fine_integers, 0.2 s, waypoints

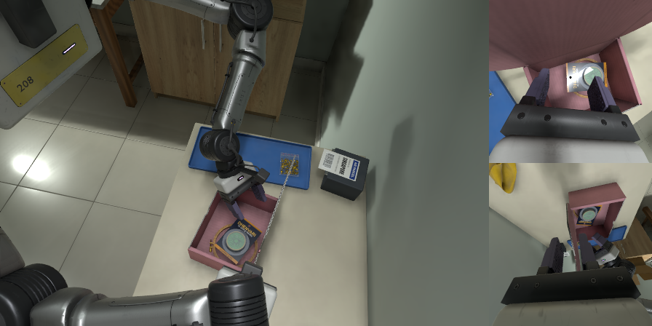R 644 -194 259, -2 34 -94, -100 -7 0, 30. L 567 10 136, 63 -28 -72, -40 -91 0, 66. Base. Camera 650 -309 856, -17 50 -85, 90 42 7
64432,-19372,25862,-21048,19667,3712,2962,56742,1020,13594,27196,-5740,10913,6610,0,0,0

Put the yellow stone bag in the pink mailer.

64432,-19366,25864,-21050,19669,3713,2962,56083,6533,14336,28153,-3636,11054,6610,-15,-2,0
